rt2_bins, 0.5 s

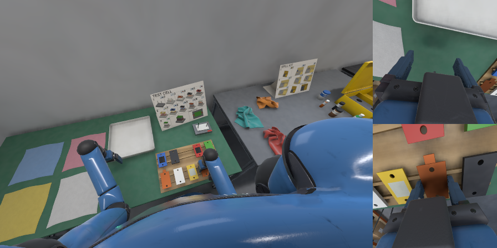R 290 -206 828, 0 1 -100, -2 -100 -1, 56. L 464 336 908, 0 0 -100, -1 -100 0, 94. Base. Head -17 54. Camera 99 -22 1657, 55 -17 -81, -30 -95 0

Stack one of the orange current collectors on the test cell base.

0 128 128 135 128 128 128 112 128 128 128 128 128 128 0 128 128 128 128 128
